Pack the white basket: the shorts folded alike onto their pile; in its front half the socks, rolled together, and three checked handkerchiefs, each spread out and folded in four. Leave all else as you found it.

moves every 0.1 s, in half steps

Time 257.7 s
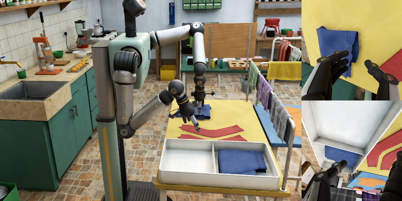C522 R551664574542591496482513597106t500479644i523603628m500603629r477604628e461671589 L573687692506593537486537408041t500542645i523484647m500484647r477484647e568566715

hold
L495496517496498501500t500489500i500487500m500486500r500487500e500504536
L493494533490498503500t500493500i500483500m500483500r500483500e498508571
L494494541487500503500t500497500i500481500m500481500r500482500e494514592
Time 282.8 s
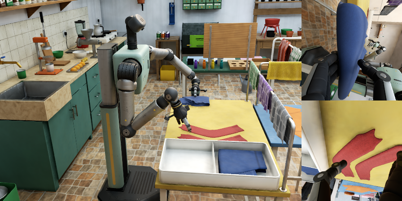C522 R547692625542591495482513597106t500479644i523603628m500603629r477604628e458699640 L581712794485526405496403474027t500524645i523479647m500480647r477479647e527632837

L498494501t500494500i500505500m500506500r500505500
L498494501t500494500i500505500m500506500r500505500
L498494501t500494500i500505500m500506500r500505500
Lt500494500i500505500m500505500r500505500
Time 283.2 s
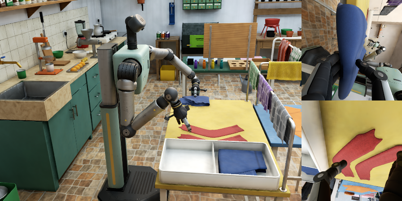C522 R547692625542591495482513597106t500479644i523603628m500603629r477604628e458699640 L581711795485526405496403474013t500517645i523485647m500487647r477485647e527632837

L498494501t500494500i500505500r500506500
Lt500496499i500502499m500503499r500502499
Lt500491496i500505498m500506498r500505498
L497496500t500487494i500507497m500509497r500506497
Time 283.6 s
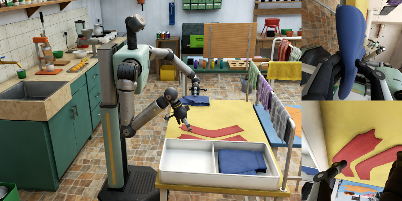C522 R547692625542591495482513597106t500479644i523603628m500603629r477604628e458699640 L581711795485526405496404474007t500514645i523489646m500490647r477489646e527631838

Lt500486494r500507498
hold
Li500504499
Lr500503499
Lt500489495i500503499r500502499
hold
Lm500508497
Lt500490495i500502499
Lt500490496
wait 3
L499496498
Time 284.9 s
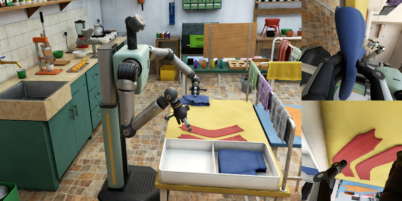C522 R547692625542591495482513597106t500479644i523603628m500603629r477604628e458699640 L581711795485526405496403474005t500512645i523492645m500490647r477493645e527631838

L499482496504500499500r500501500
L497468493510500497500
L497462490513500497500t500491496
L497462490513500497500
